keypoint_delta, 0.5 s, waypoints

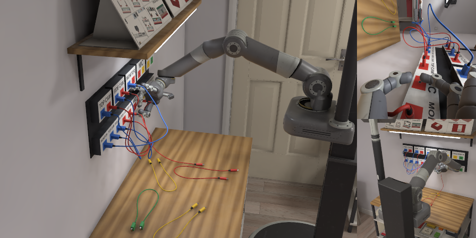R -166 761 1724, -41 23 -88, -8 -97 -22, 15, tips 0 -21 158, 30 125 157, 0 17 160, -30 105 172. Base. Camera 1852, 0 42 91, 100 -1 0

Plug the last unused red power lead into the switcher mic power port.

R498492496498490498500498501t500502499i500499501m500500500r500544454 B500500500
